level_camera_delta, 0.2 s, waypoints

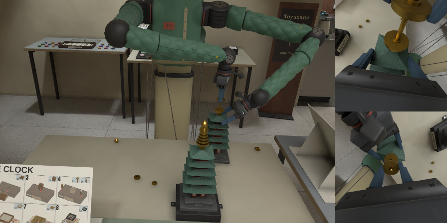R 282 541 1275, 0 100 0, -33 0 -95, 40. L 301 652 1274, -81 58 4, 5 0 100, 92. Base. Camera 889, 1 44 90, 100 -3 0

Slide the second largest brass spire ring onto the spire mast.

R499522500500500500492 L500500500500500500495 B500500500
